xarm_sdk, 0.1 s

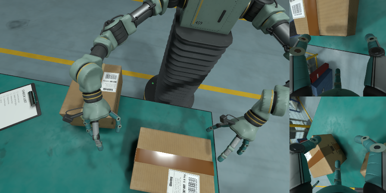R 743 -379 985, 56 26 -78, -77 -16 -61, 96, tips 0 -56 147, 49 28 146, -49 28 147. L 689 94 957, 44 -24 -87, -82 -50 -28, 142, tips 0 82 147, 70 -41 146, -71 -41 146. Camera 863 -252 1523, -51 -1 -86, -16 98 9
right.set_servo_cartesian([742.8, -379.1, 985.1, -142.0, 6.5, -73.3])
right.set_gripper_position(575)
right.move_thumb(0.0, -55.7, 147.0)
right.move_index(48.7, 28.0, 146.4)
right.move_middle(-48.9, 28.2, 146.5)
left.set_servo_cartesian([688.6, 94.0, 957.2, -162.0, -24.3, -66.4])
left.set_gripper_position(850)
left.move_thumb(0.0, 82.2, 146.8)
left.move_index(70.4, -40.9, 146.4)
left.move_middle(-70.9, -40.9, 146.4)

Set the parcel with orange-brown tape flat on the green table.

right.set_servo_cartesian([763.4, -337.8, 943.2, -142.4, -1.1, -65.5])
right.move_index(48.4, 28.5, 146.2)
right.move_middle(-48.6, 28.0, 146.5)
left.set_servo_cartesian([722.6, 127.0, 928.8, -160.3, -23.2, -66.8])
left.move_thumb(0.0, 82.5, 146.6)
left.move_index(70.5, -40.8, 146.6)
left.move_middle(-71.4, -41.2, 147.1)
